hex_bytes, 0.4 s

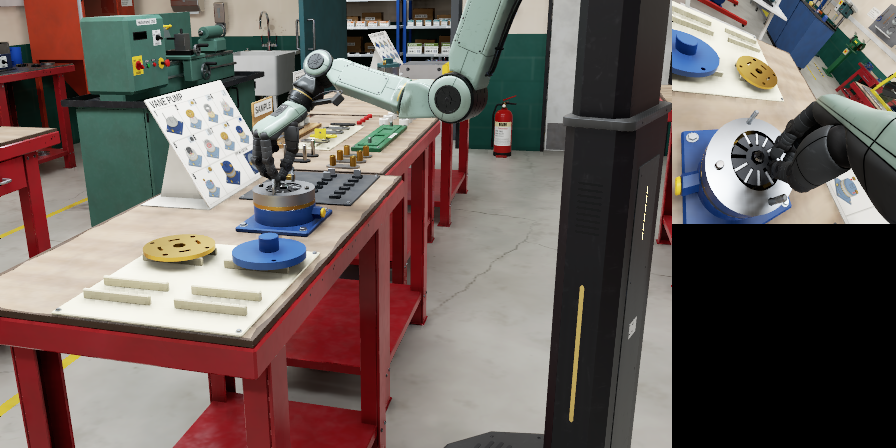R -143 387 1609, -4 100 -2, -87 -4 -48, 0, tips 20 45 148, 31 64 149, 8 64 149, -13 51 67. Base. Camera 490, -1 30 95, 100 2 0

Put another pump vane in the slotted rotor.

7FC7FB822800800800FEB800800800800800800800800800800800800800800800
